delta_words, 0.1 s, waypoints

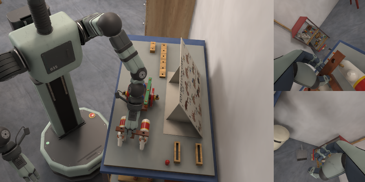R -371 986 377, 5 100 -6, 70 -8 -71, 24, tips 13 21 105, 20 57 105, 6 58 105, -8 34 55. L -16 1040 603, 0 100 0, 15 0 99, 17, tips 12 -23 104, 20 -52 105, 5 -52 106, -8 -35 50. Base. Camera 1171, 1 78 62, 100 -2 0

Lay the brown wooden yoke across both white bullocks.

R right 0 tipaway 0t500500500i500500500m500500500r500500500 L right 1 down 3 away 2 tipnear 2 tipright 4 close 14t500495498i499502500m500503499r500500500 B500500500
